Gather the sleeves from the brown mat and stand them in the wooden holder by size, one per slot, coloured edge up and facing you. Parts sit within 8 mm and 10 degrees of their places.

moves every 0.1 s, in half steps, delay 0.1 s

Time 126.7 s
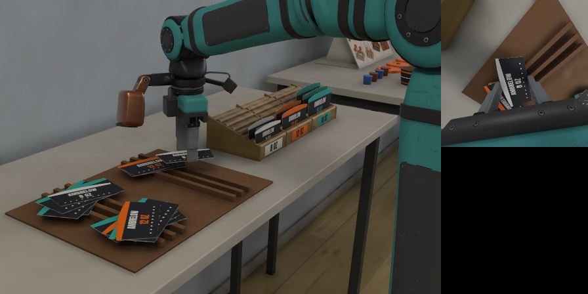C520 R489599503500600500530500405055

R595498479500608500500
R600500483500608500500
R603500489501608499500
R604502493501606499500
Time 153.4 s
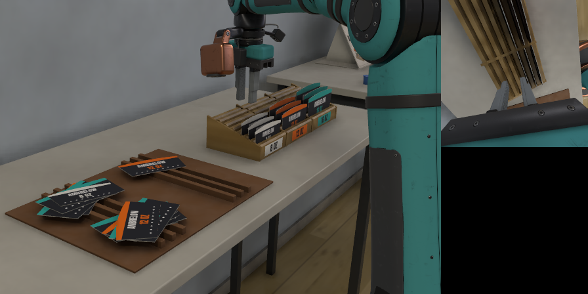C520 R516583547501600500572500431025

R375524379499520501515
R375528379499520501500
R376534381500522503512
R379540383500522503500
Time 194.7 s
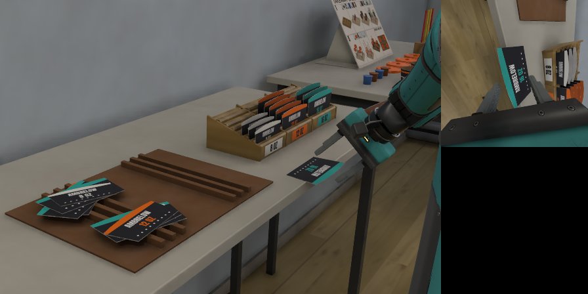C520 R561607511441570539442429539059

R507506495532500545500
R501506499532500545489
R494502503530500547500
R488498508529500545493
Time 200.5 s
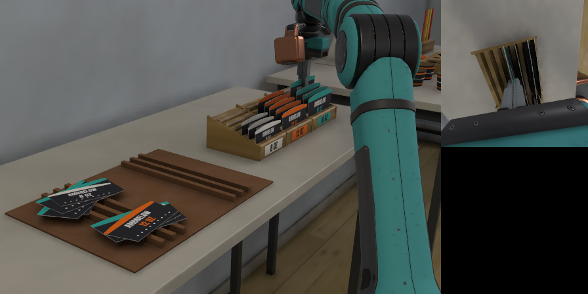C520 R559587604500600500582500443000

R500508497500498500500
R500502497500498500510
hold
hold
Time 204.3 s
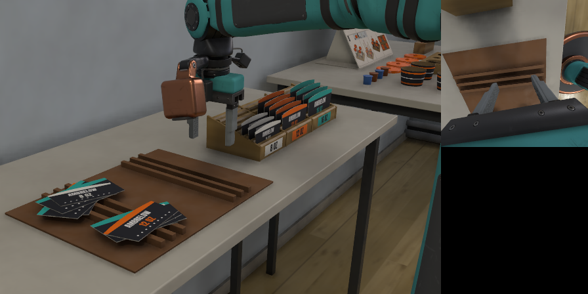C520 R497589487501600501587500452069

R420522351499496501500
R421524352499496501500
R422530355499496501500
R425532360499496501500
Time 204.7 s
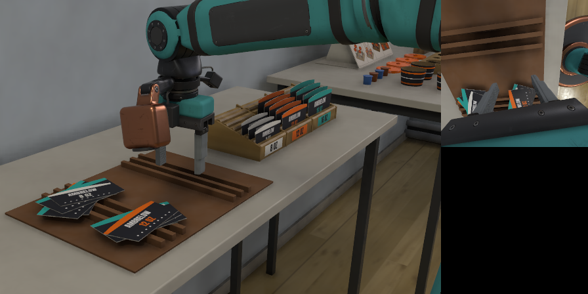C520 R485593466501600501588500453069

R435536378
R449536405
R468532438497498503500
R483526468
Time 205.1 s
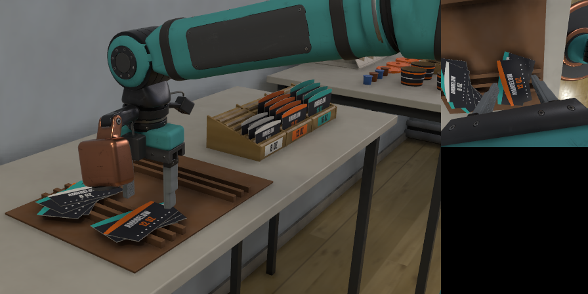C520 R475599446501600501589500454069

R494516489
hold
hold
hold
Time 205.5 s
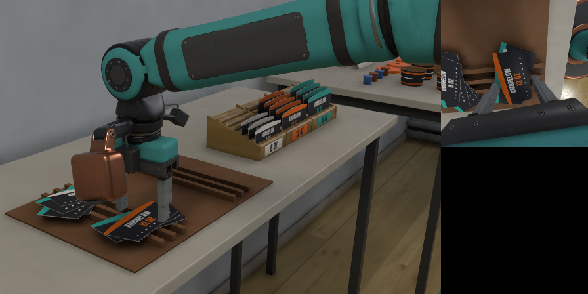C520 R473602444500600500589500455069

hold
hold
R500498500
R501498501
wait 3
R500508500
R500516500
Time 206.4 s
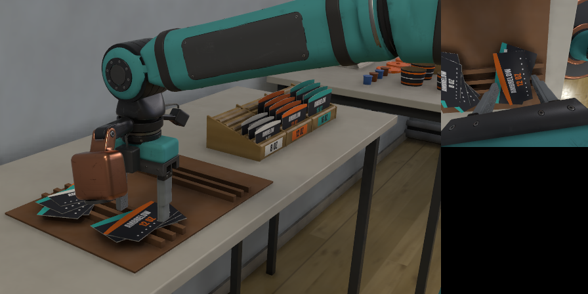C520 R473602444500600500589500455069

R500518500
R501514499
hold
hold
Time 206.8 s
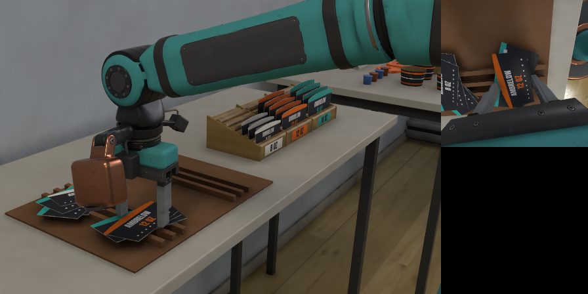C520 R473605444500600500589500455069

hold
R500500500500500500492
hold
R500500500500500500492
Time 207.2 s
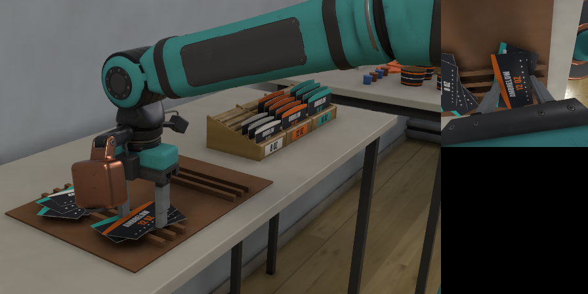C520 R473605444500600500589500455062

hold
R503502500500500500492
hold
R501502499500500500492
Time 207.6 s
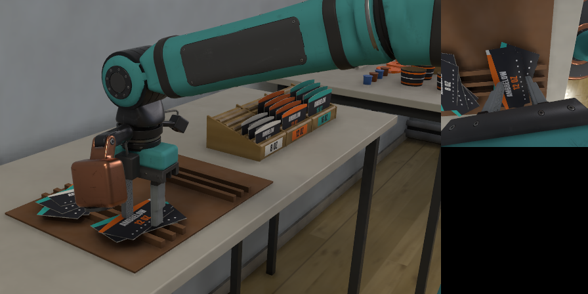C520 R473605444500600500589500455046

hold
R501502499500500500492
hold
R501502499500500500492
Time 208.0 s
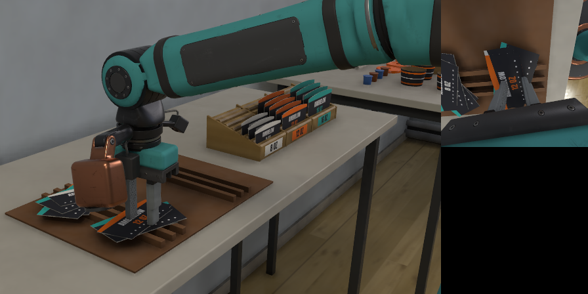C520 R473605444500600500589500455031

hold
R501502499500500500492
hold
R500502500500500500494
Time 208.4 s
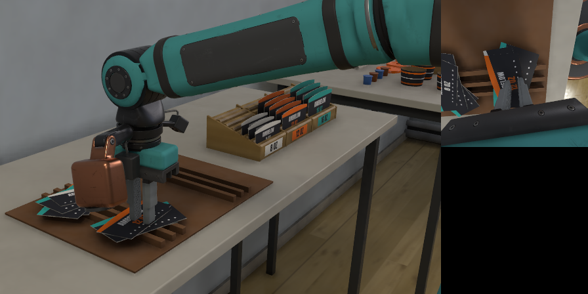C520 R473605444500600500589500455015

hold
R500502500500500500497
hold
R503502500500500500497
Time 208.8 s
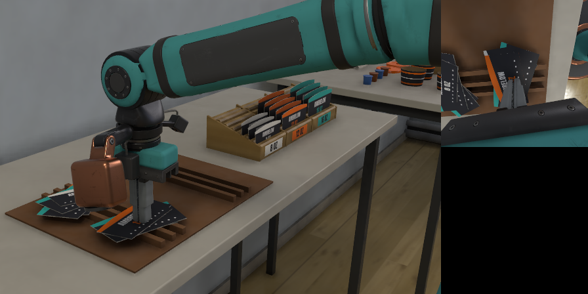C520 R473605444500600500589500455002

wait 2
R503494500
R503486500
R501482499
R501480499501500501540
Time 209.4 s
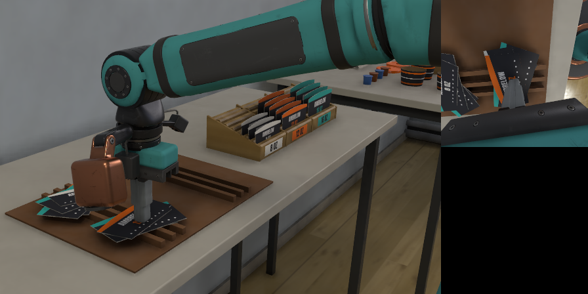C520 R473604444500600500589500455000

R501488499500500500540
R501492499500500500540
R501496499500500500540
R501498499500500500526
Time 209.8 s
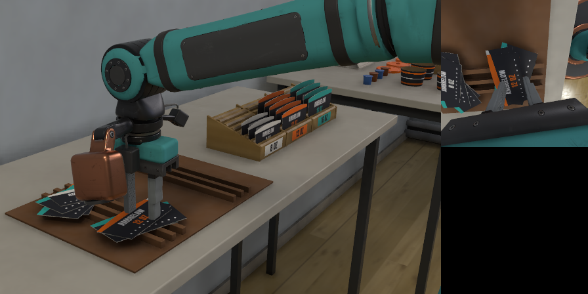C520 R473602444500600500589500455054

hold
hold
hold
R496500502
R490502505
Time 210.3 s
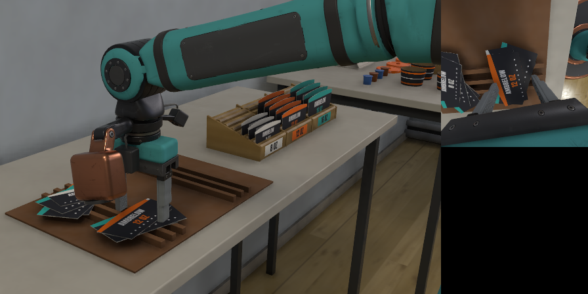C520 R473602444500600500589500455070

R485506508
R486506509
R490508505
R496508502
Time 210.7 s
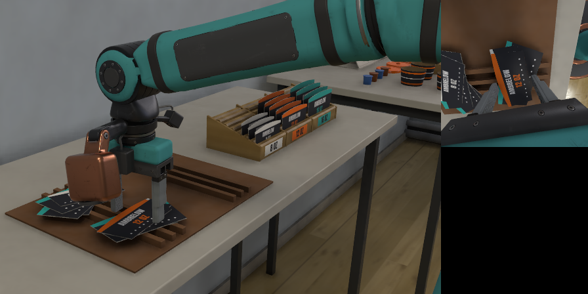C520 R471603446500600500589500455070

R500508500
R501508499
hold
hold
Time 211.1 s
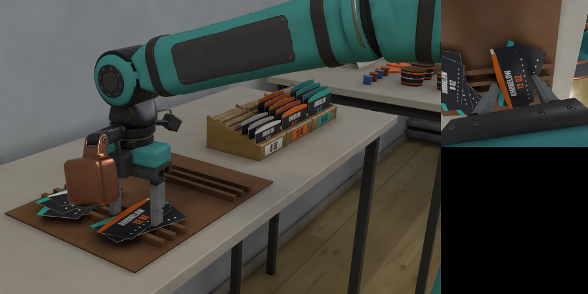C520 R470605446500600500589500455070

hold
R503498500500500500492
hold
R503498500500500500492
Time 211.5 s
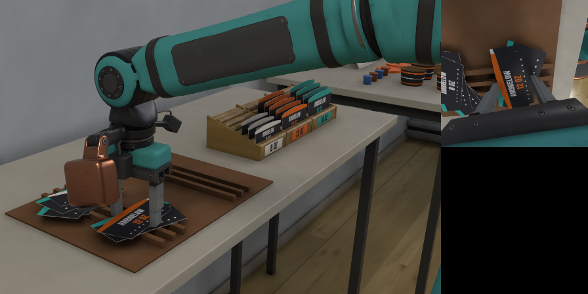C520 R470605446500600500589500455065

R501498499
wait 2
R501490499
R504482501
R521472516500508500500
R542468534501522501500
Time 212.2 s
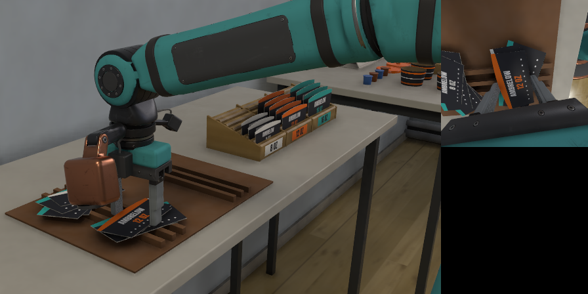C520 R471604446500600500589500455065

R564470551501550501500
R576478559500576500500
R579486562500594500500
R578492563501602499500
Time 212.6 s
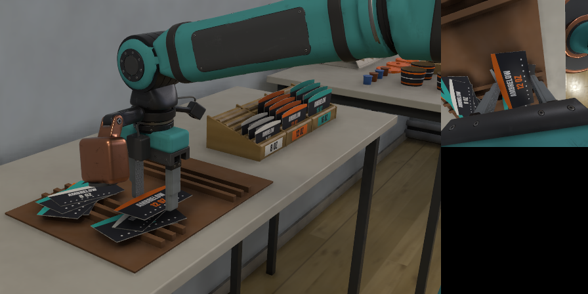C520 R479600453499600500577500436065

R579496565501606499500
R584498566501606499500
R586500568501606499500
R591500570501606499500
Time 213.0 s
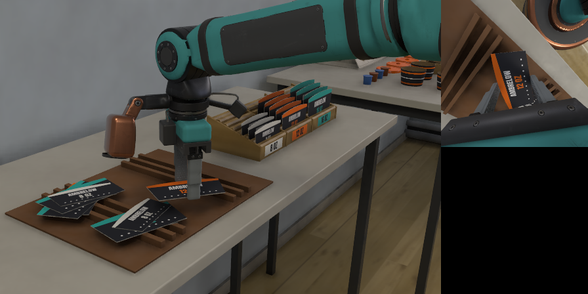C520 R492599463499600499527499404065

R592500571501606499500
R594502572501606499500
R595504574503606497500
R597504575503606497500
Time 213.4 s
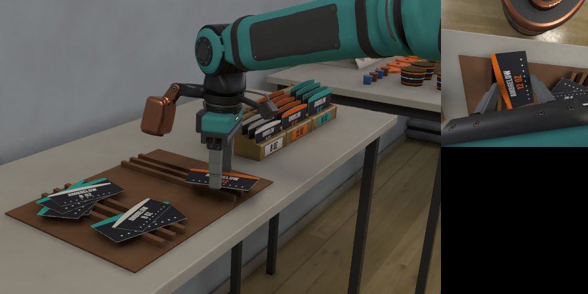C520 R507599475499600499467499406065

R597506575501606499500
R597506575501606499500
R595508574501606499500
R592508571500606497500
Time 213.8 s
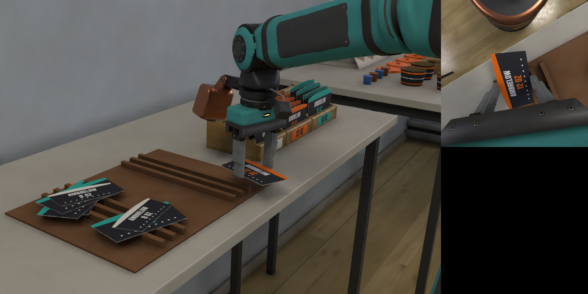C520 R522600488499600499418499442065

R591508567500606497500
R588510564500604497500
R586512563503604497500
R586514563503602497500
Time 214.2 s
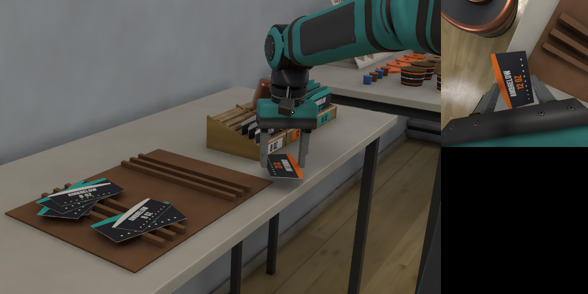C520 R537602499499600499400499500065

R585516561501586499500
R579520559501566499500
R561524545500538497500
R542528531500518497500
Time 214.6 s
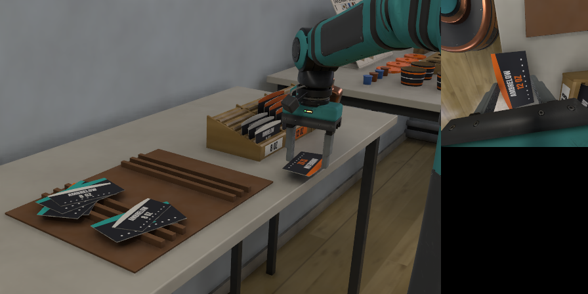C520 R551605510499600500413499549065

R523524516
R512518505
hold
R501502496500500500510
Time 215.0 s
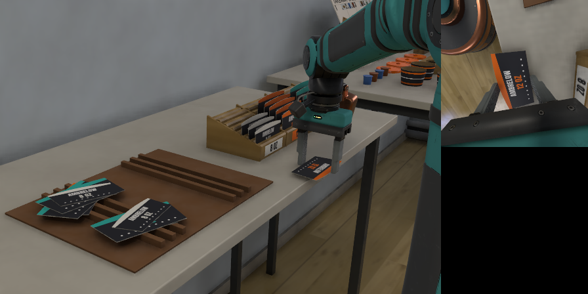C520 R557609514500600500417500556065

R500498497
hold
hold
hold
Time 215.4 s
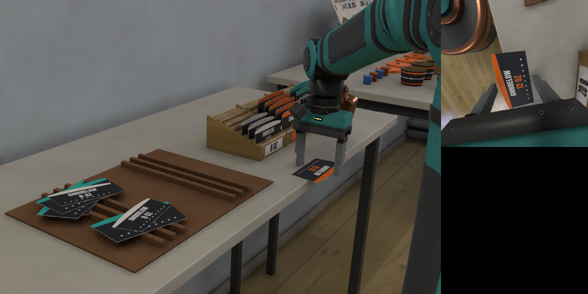C520 R557610514500600500417500556075

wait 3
R501498496
hold
hold
R500492497506500508500
R500486497512500516500
R504482496521500527500
R507482495526500537500
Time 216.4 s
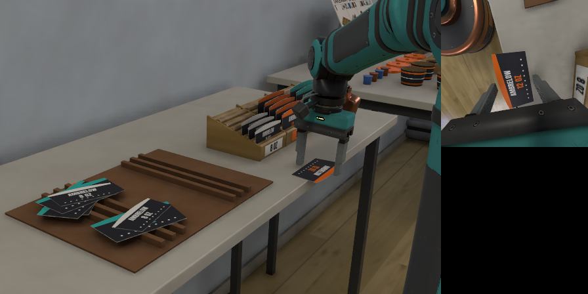C520 R557608514493600505417491556075

R508484494529500543500
R510488493532500545500
R514492491532500545500
R515496489532500545493
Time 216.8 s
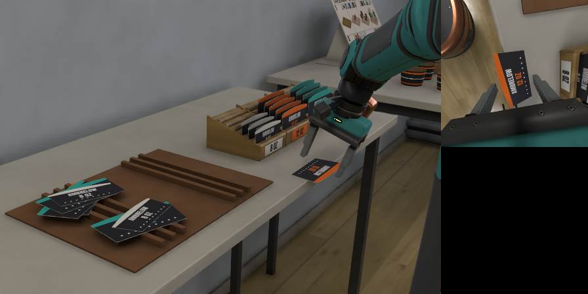C520 R558607513471594519422466552075

R516498488532502545500
R515498489532502545486
R514500488532502545500
R512500490532500545479
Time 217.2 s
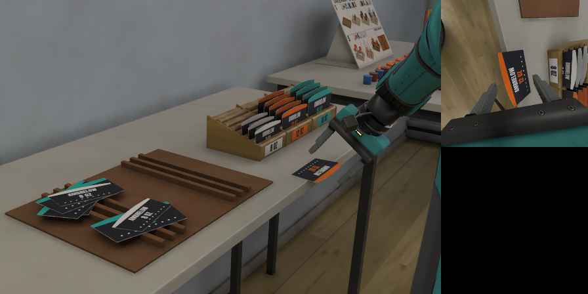C520 R560607511449578535435438544075

R511502491532500545500
R508504494532500545483
R506504497532500545500
R501504499532500545491
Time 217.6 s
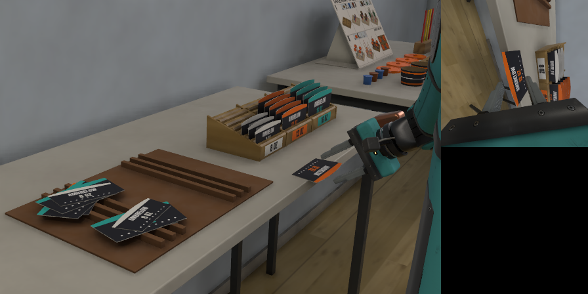C520 R562608510431555546454417531045

R494502503530500547500
R490498507529500545494
R485496511526500540500
R486496509521500530500
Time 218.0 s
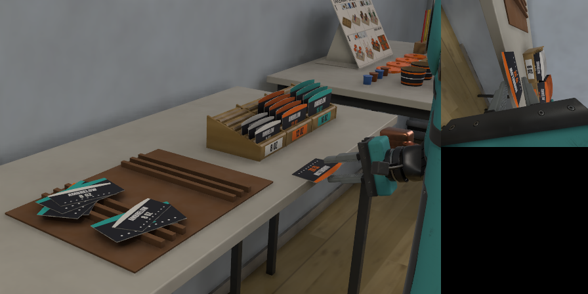C520 R561608511420527554477404515030

R489496506515500519500
R494498500507500510470
hold
R500498497
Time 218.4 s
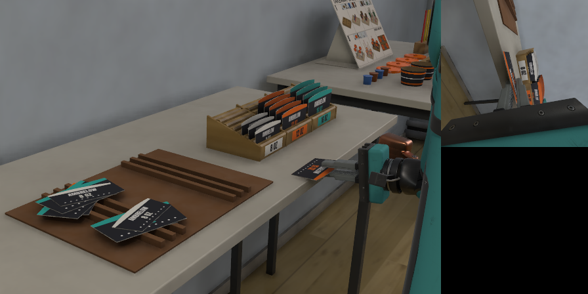C520 R559608512418514556488401507000

hold
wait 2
R500486497
R499470501500500497500
R495444514505498480500
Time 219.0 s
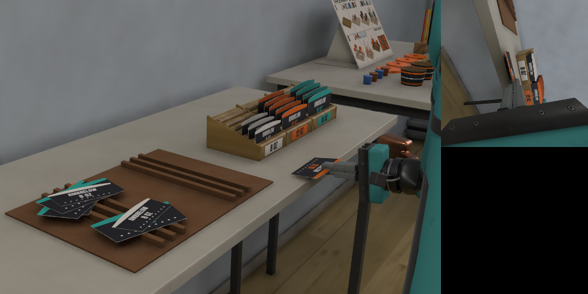C520 R559607513418514555488401508000

R490424529512494460500
R483418542523486437500
R482426549531478422500
R482436552539470416500
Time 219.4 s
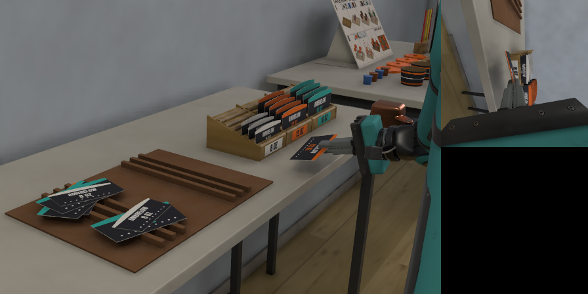C520 R556595519421533552459409496000

R481444553542464416500
R478448556542456419500
R476450559540450420500
R474454563536446422500
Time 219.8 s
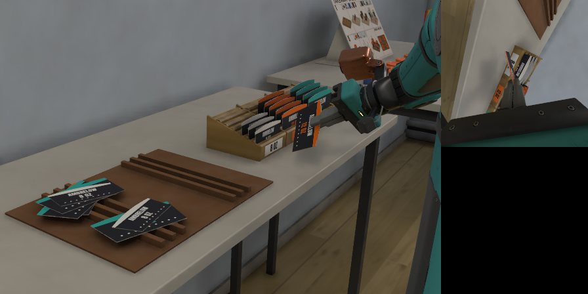C520 R553587527430555546429437468000

R475454566534442425500
R473456568531438428500
R472458569527432429500
R469462569523428434500
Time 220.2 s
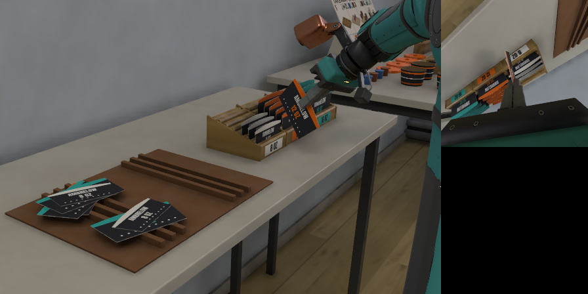C520 R549580538445575537428479434000

R468464571518426436500
R469468572514422440500
R469468572510420442500
R468472571505418445500
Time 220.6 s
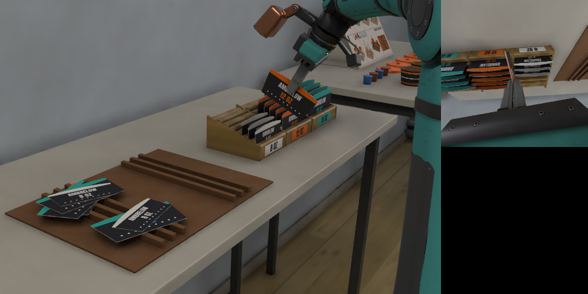C520 R544575551462589525462509408000

R466474569501416446500
R468478568496412451500
R469480564492410455500
R471484561491408462500
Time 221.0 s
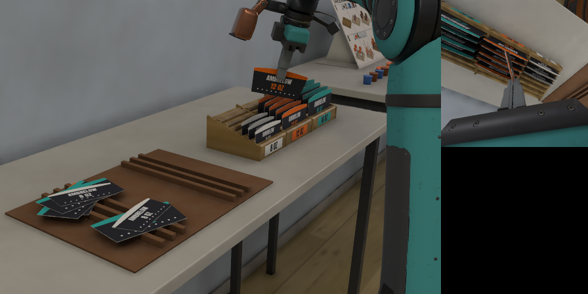C520 R538571563483598512514514402000

R473486559492406468500
R476488559492404476500
R480490557495408485500
R484498547497430492500
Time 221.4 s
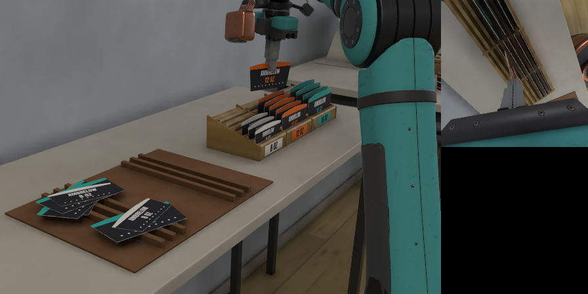C520 R534569573497600502565503424000

R489506533498456496500
R494506516
hold
hold
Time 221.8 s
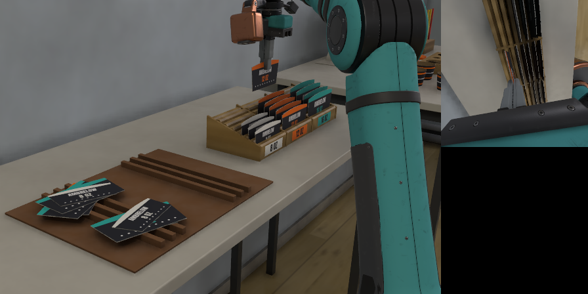C520 R531570579500600500583500444000

hold
R501516499
R501536499
R501550499
R501550496
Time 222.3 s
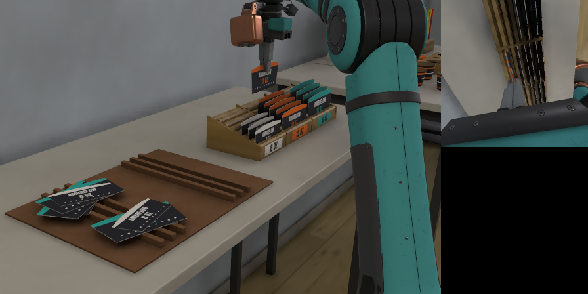C520 R531573579500600500582500443000

R501544496
R501540496
R500540497
R501538499
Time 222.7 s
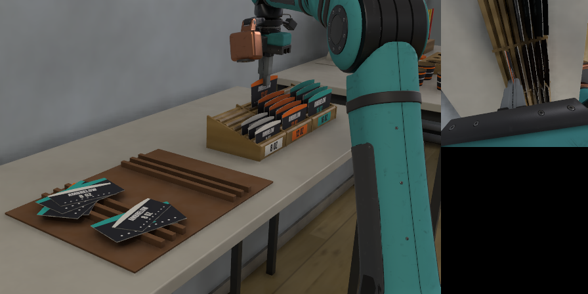C520 R532581579500600500582500443000

R500530497
R500518497
R500508497
R500502497500500500510
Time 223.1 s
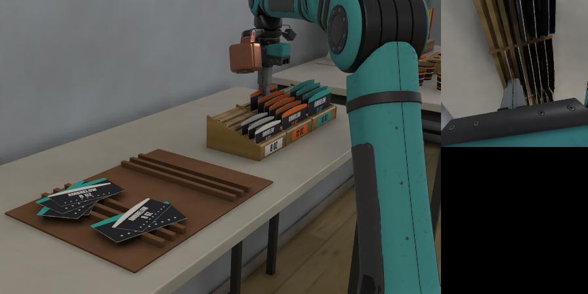C520 R532587579500600500582500443000

hold
hold
hold
R503496497
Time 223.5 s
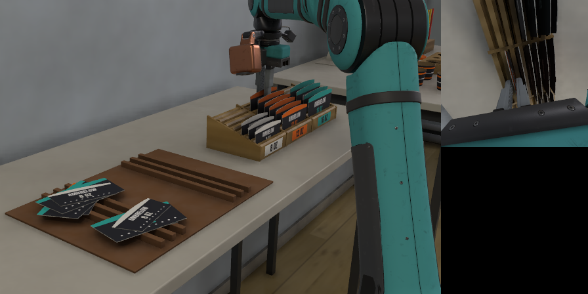C520 R531588579500600500582500443010

hold
hold
hold
R500484497
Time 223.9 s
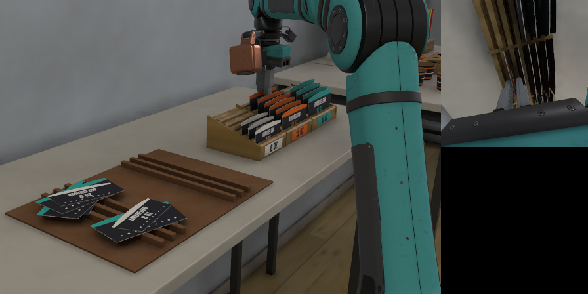C520 R532588579500600500582500443010

R498470493
R487452472500498500500
R476442443
R458454404501496499500
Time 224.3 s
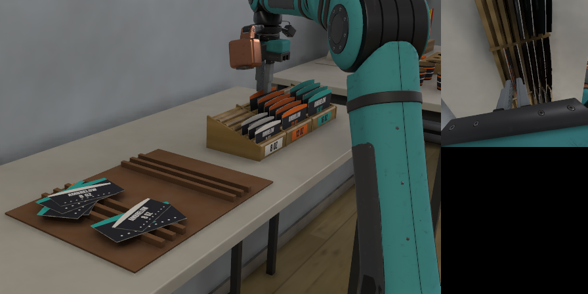C520 R531583577500600500583500444010

R444474372501494499500
R433498351500492500500
R430508343500490500506
R431514342499492501500
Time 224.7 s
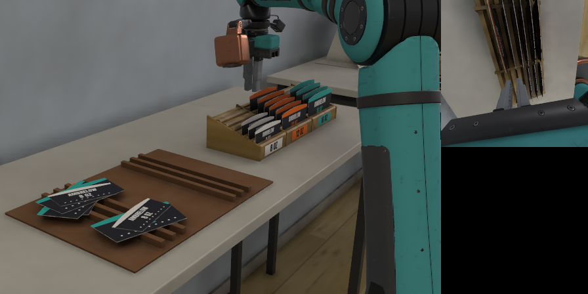C520 R521579557501600500584500447010

R431516342499492501514
R431516342499492501500
R429518340499492501510
R429520340499492501500
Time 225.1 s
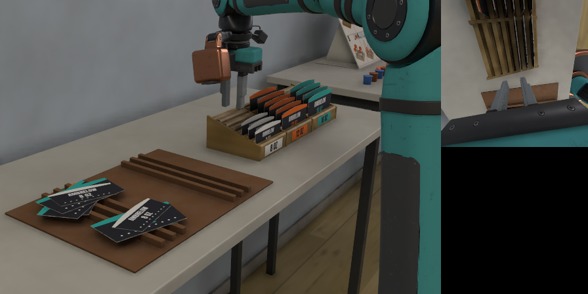C520 R510583531501600500587500451034

R429522340499492501508
R431524342499492501500
R430524343499492501509
R430524343499492501500
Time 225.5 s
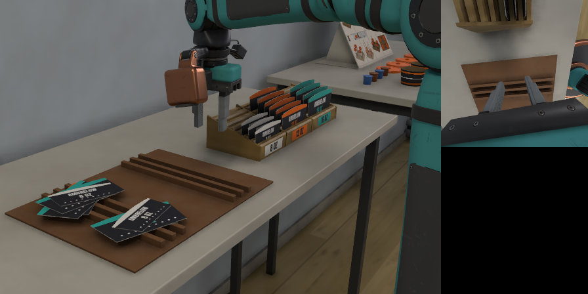C520 R498587505501600501589500454052

R430526343499492501506
R430528343499492501500
R431530344499492501500
R431534347499492501500
